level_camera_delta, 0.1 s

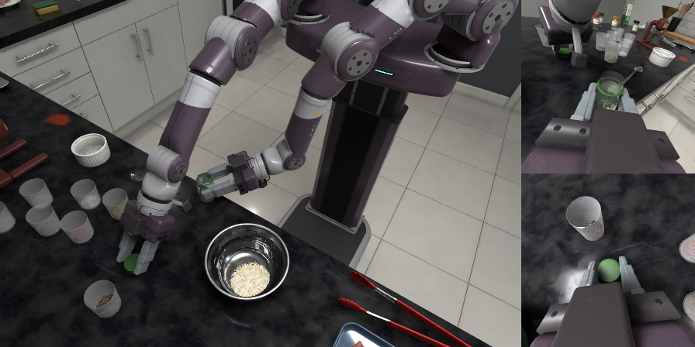R -249 649 344, -36 76 -55, -84 -1 54, 41. L -116 629 538, -93 25 -27, -28 -1 96, 42. Camera 670, 2 73 68, 100 -3 0

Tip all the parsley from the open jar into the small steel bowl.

R500500500500500500490 L500500500500500500490
